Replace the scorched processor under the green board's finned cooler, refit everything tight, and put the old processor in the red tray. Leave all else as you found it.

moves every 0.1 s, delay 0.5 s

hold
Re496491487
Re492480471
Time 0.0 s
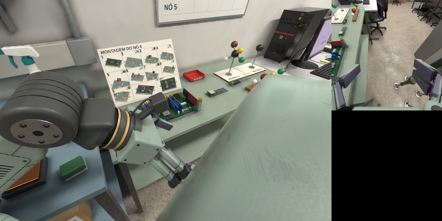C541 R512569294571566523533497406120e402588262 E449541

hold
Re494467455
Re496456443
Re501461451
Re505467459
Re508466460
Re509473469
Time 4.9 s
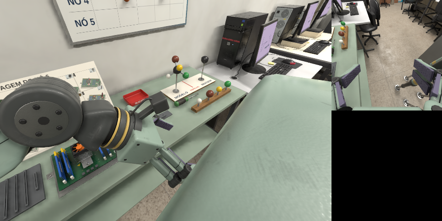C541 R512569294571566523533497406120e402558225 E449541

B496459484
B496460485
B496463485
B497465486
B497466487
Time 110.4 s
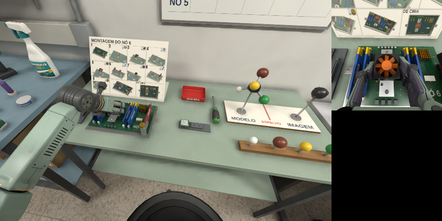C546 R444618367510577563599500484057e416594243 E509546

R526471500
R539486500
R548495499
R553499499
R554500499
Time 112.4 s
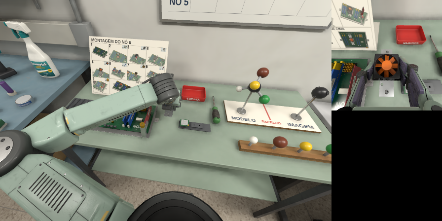C546 R508611365510577563599500484057e424574283 E509546

R500501500
hold
hold
hold
hold
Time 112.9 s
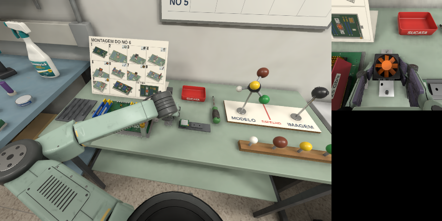C546 R508624365510577563599500484057e423582282 E509546

hold
R500489500
R500476500
R500463499
R498455500499499499464
R488459501497493497500
R476470501494486494500
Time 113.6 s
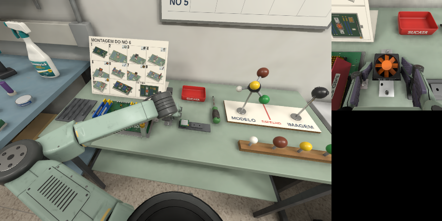C546 R508624365510577563599500484072e423582282 E509546

R462486501490477491500
R452496502488469489500
R447500502488466490500
R445500501489464491500
R445501501490463493500
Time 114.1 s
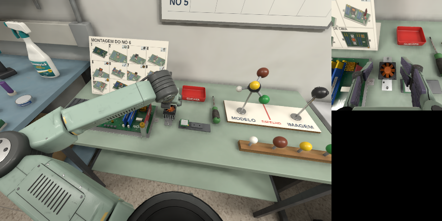C546 R506605365509578562599498488067e423572282 E509546

R446501501491462494500
R447501501493462496500
R447501501494462498500
R447502500495463499500
R451506500497466501500
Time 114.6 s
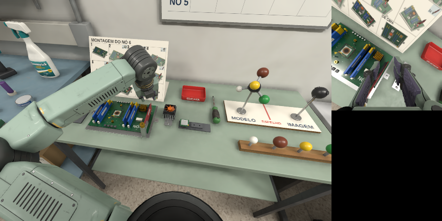C546 R481601366494589546588483543036e421568276 E509546

R466519501498475502500
R480532501499485501500
R492532501500494501500
R498525500
R501512500
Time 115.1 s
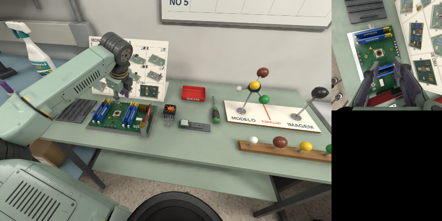C546 R452602367477595523537486592036e422563276 E509546

R500504500
hold
R500500500
hold
hold
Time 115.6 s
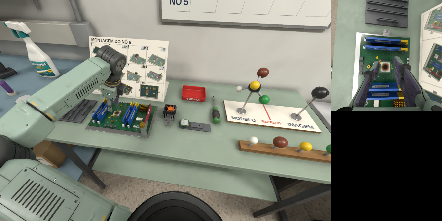C546 R442615367471595515512488599036e422567276 E509546

R500507500
R501514500
R501517500
R501517500
R500513500
R500508500
hold
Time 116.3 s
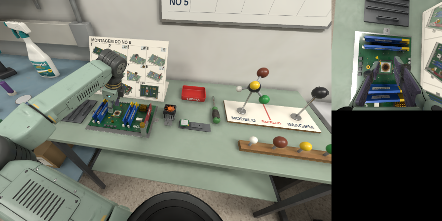C546 R442617367471594515513488598036e421568276 E509546

hold
R500502500500501500490
hold
hold
hold
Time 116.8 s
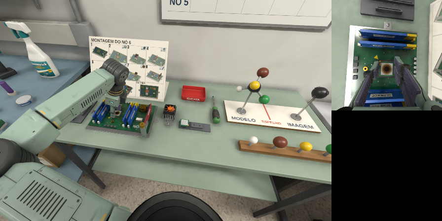C546 R442624367471594515513488598037e421572276 E509546

hold
hold
R499503500499500500500
hold
hold
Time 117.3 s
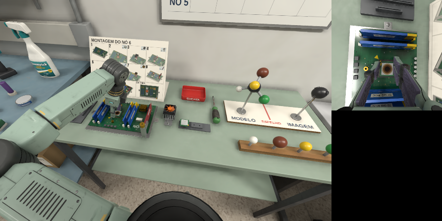C546 R442624367471594515514488598033e421572276 E509546

R499500500
R499497500
R500491500
R500485499
R500482500
R500483500
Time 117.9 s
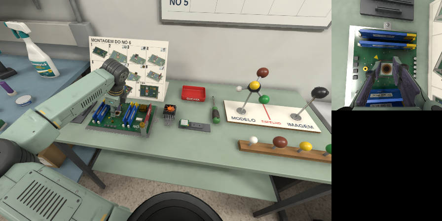C546 R442624367471594515513488598030e421572276 E509546

R500489500
R500496500
hold
hold
R500488500
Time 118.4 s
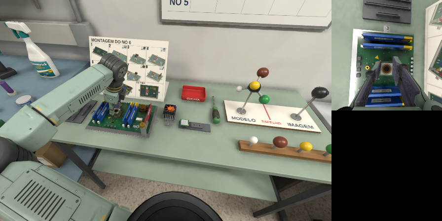C546 R442618367471594515513489598030e421569276 E509546

R501475501
R507464503500503500500
R515459506500508500500e507473504
R529463511500515499500e510471508
R540470515501520499500e511479513
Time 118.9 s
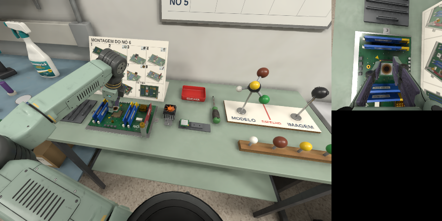C546 R442615367471595515513489598030e422567276 E509546

R546473518502523499500
R546475518502523500500
R547474518502524500500
R546474518503523501500
R546474518504523501500
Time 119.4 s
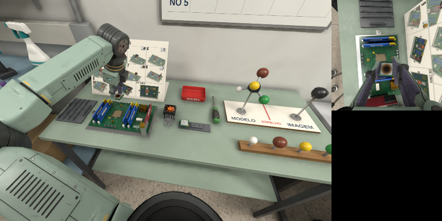C546 R451597371474595520529488595030e425557279 E509546

R547475518504523502500e517499524
R547476518504523503500e518501525
R547479519505523503500
R547482519506522503500
R549485519506523504500
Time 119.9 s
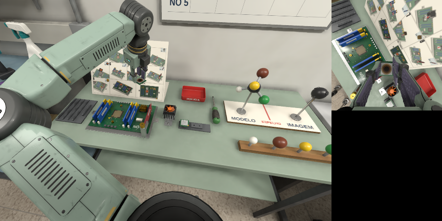C546 R477583380485593533567485573030e432551289 E509546

R550489519507523505500
R551492520508522505500
R551495520508522505500
R550499519508521505500
R547506518508519505500
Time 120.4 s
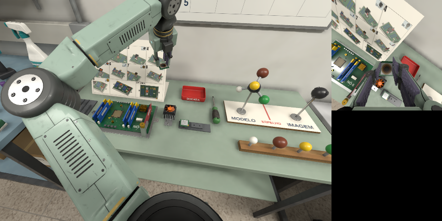C546 R502571390497590544592485537030e443548302 E509546

R540512516507516505500
R531522512506513504500
R523532509505509503500
R512542505503505501500
R505548502501502500500
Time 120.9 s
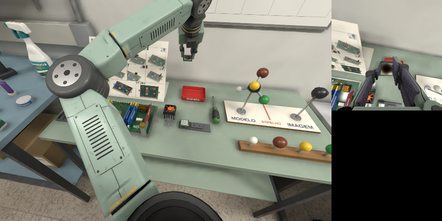C546 R530568400508583555600493496030e456548313 E509546

R500546500
R500540499e494522502
R500527499e495518501
R500517499
R499507500
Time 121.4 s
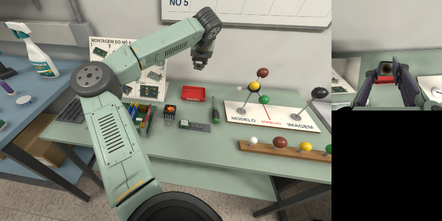C546 R543584405514579560597500477030e462554320 E509546

hold
hold
R500500500
hold
hold
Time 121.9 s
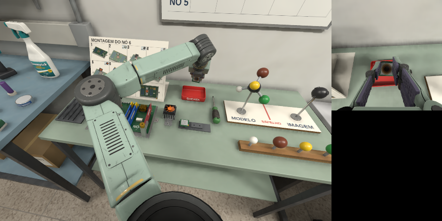C546 R543600405514579560597500477030e459564320 E509546

R500510500499500501500
R500521499497500501500
R500534499495501501500
R500540499494501501500
R500538499496500501500
R499530499
R499520499
R500514500500500500512
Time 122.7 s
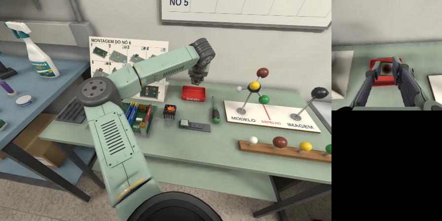C546 R543605405513580558597500477030e459566321 E509546

R500507500
hold
hold
hold
hold
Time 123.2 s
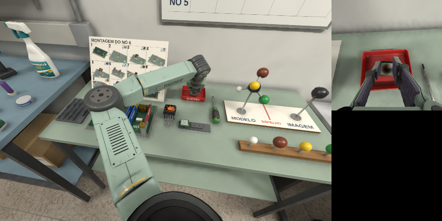C546 R543622405512584553597500477030e460574322 E509546

R500488500
R500475500
R500460500
R500453497498498499492
R496460486494489495500
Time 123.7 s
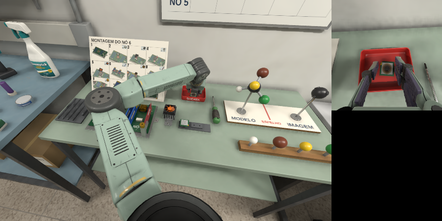C546 R543624405513584553597500477042e460575322 E509546

R491473474489479491500
R486487461485469487500
R484496450481461485500
R482501446480456486500
R482502447480456489500
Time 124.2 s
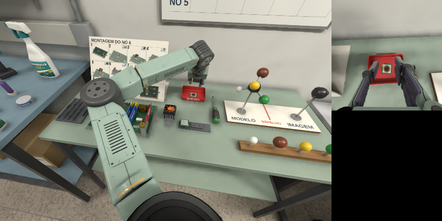C546 R543606403512585552598498480038e461567322 E509546

R482502446480454492500
R482502446481454494500
R483504449483456497500
R485510454484460500500e488480484
R490524469488472501500e491486488
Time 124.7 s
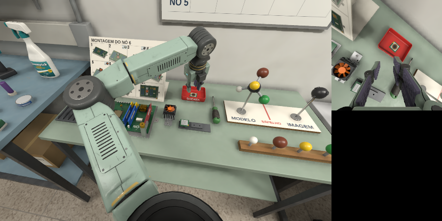C546 R535601380507595531586479547034e455563317 E509546

R494536483493485501500
R497535493497494500500
R499525498
R500513499
hold
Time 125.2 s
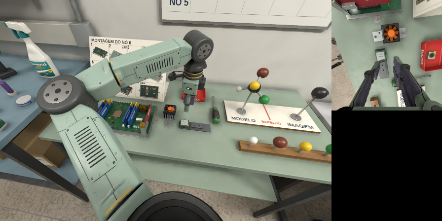C546 R526604354500600504526496597034e447558310 E509546

hold
hold
hold
R500506501
R500511501
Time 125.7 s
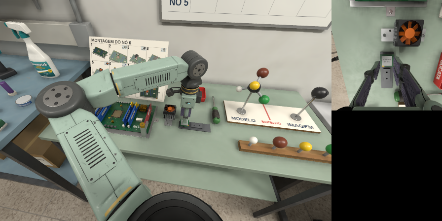C546 R525618351500600500517500599034e445561309 E509546

R500513500
R500511499
R500508500
R499505501
hold
R500501500
R500501500499500500493
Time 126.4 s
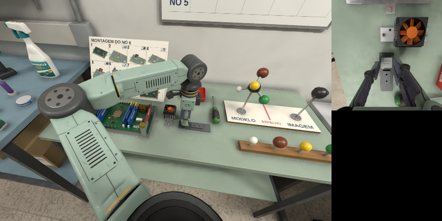C546 R525621351500600500517500599034e445563309 E509546

hold
hold
hold
hold
hold
